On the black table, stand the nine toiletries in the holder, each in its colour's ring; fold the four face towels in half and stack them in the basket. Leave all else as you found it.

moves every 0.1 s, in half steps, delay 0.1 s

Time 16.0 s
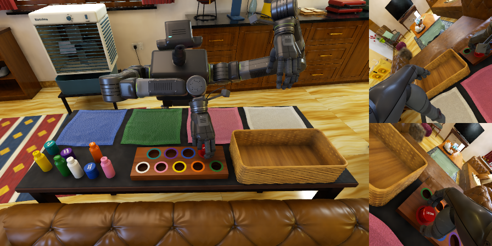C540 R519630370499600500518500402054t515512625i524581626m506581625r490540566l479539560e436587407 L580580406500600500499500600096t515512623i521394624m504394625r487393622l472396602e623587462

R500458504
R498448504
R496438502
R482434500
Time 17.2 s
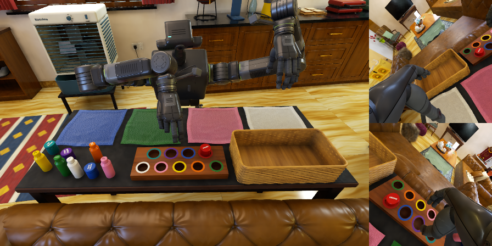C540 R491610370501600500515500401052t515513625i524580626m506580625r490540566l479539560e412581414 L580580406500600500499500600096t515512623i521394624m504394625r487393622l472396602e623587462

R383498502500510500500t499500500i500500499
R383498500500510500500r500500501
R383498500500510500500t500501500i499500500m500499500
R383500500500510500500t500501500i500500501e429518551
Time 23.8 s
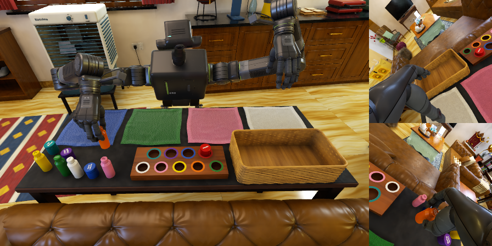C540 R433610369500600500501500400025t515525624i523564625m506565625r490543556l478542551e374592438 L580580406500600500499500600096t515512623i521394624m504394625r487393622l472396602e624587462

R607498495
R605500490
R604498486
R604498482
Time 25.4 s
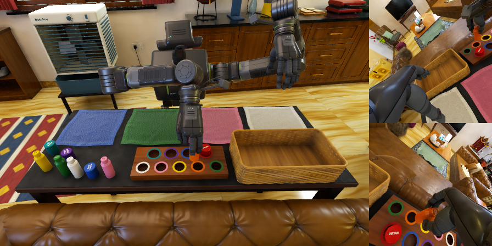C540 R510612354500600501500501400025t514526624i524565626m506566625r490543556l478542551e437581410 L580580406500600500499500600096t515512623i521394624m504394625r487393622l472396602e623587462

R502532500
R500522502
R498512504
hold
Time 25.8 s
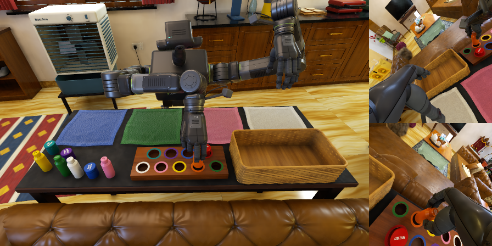C540 R512619354500600500501500400025t514526624i524565626m506566625r490543556l478542551e438584408 L580580406500600500499500600096t515512623i521394624m504394625r487393622l472396602e623587462

hold
hold
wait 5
R498500502
R498504502
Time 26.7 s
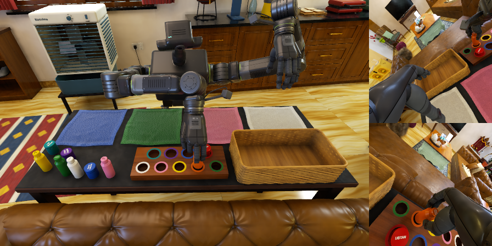C540 R512620354500600500501500400025t514526624i524565626m506566625r490543556l478542551e438584408 L580580406500600500499500600096t515512623i521394624m504394625r487393622l472396602e623587462

R498508504
R498508504
R498508502
R498508502
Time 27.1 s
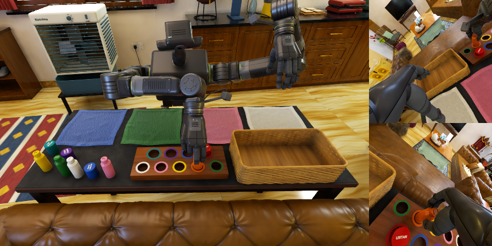C540 R512622354500600500501500400025t514526624i524565626m506566625r490543556l478542551e438585408 L580580406500600500499500600096t515512623i521394624m504394625r487393622l472396602e623587462

R498508502
R498508502
R498508502
R498508502
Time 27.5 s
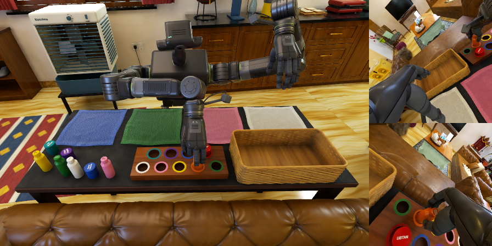C540 R512624354500600500501500400025t514526624i524565626m506566625r490543556l478542551e437586407 L580580406500600500499500600096t515512623i521394624m504394625r487393622l472396602e623587462

R498508502i499490497
R498508502
R498508502
R498508502
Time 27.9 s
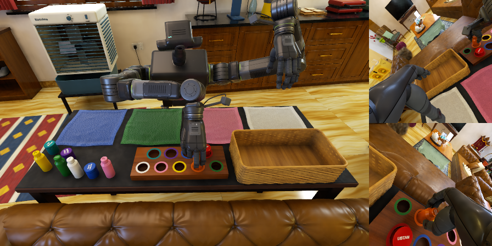C540 R512626354500600500500500400024t514525624i524564626m506566625r490543556l478542551e437587407 L580580406500600500499500600096t515512623i521394624m504394625r487393622l472396602e623587462

R498496502
hold
hold
hold
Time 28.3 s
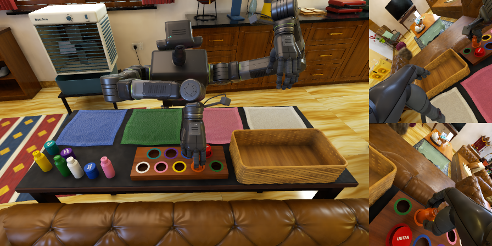C540 R512626354500600500500500400024t514525624i524564625m506566625r490543556l478542551e437587407 L580580406500600501499499600096t515512623i521394624m504394625r487393622l472396602e623588462

hold
hold
Rt502511498i498493498m500496499
R500498502t501504499i499498499m500499499
Rt500499500i500501500m500501500
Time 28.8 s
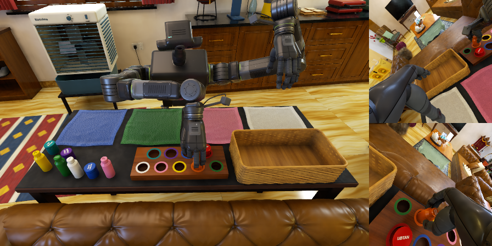C540 R512626354500600500501500400025t514525624i524564626m506566625r490543556l478542551e437587407 L580580406500600500499500600096t515512623i521394624m504394625r487393622l472396602e623587462

Rt500499500m500501500
Rt500498500i500501500m500502500
Rt500498500i500502500m500503500
Rt500495500i500507500m500506500r500499501l500499501
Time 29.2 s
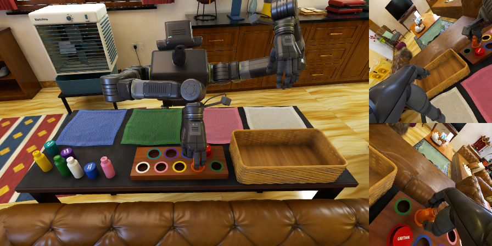C540 R512626354500600500500500400029t514523624i524566626m506567625r490543556l478542551e437587407 L580580406500600500499500600096t515512623i521394624m504394625r487393622l472396602e623587462

Rt501492500i500511500m500509500r500497503l500500503
Rt501495500r500498506l500499504
Rr500499504
Rr500500503l501498505
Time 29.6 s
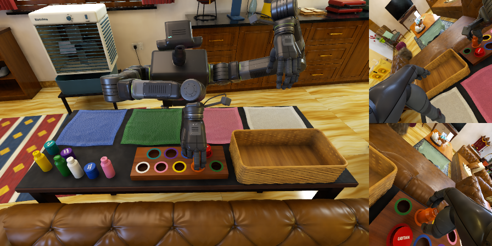C540 R512626354500600500501500400045t514516624i524576626m506576625r490540559l478541554e437587407 L580580406500600500499500600096t515512623i521394624m504394625r487393622l472396602e623587462

Rr500500502l501498503
Rr500500502l501499503
Rr500500502
Rr500500502
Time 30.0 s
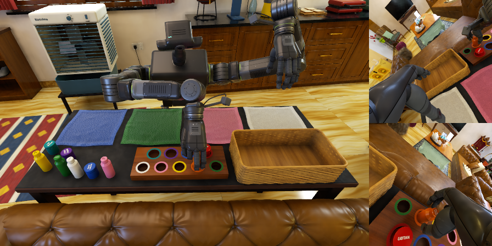C540 R512626354500600500501500400046t515516624i524577626m506577625r490540564l479539559e437587407 L580580406500600500499500600096t515512623i521394624m504394625r487393622l472396602e623587462

Rr500500502l500500501
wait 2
R496490504
R496480504
R498468502
R498462502
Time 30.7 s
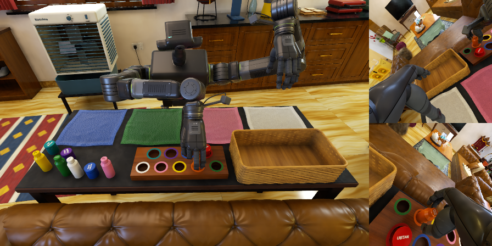C540 R512624354500600500501500400046t515516624i524577626m506577625r490540566l478539560e437586407 L580580406500600500499500600096t515512623i521394624m504394625r487393622l472396602e623587462

R498456502
R496450502
R488444501
R474444501
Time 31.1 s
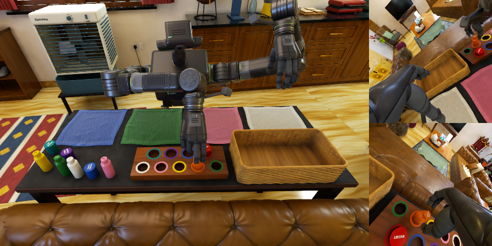C540 R512616354500600500501500400046t515516624i524577626m506577625r490540566l478539560e438583409 L580580406500600500499500600096t515512623i521394624m504394625r487393622l472396602e623587462

R449456503
R429472503
R413486501
R405494501
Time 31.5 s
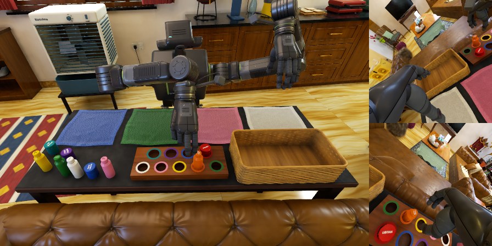C540 R503608354500600500501500400046t515516624i524577626m506577625r490540566l478539560e432579410 L580580406500600500499500600096t515512623i521394624m504394625r487393622l472396602e623587462

R397498502
R389500503
R385498505
R383498502
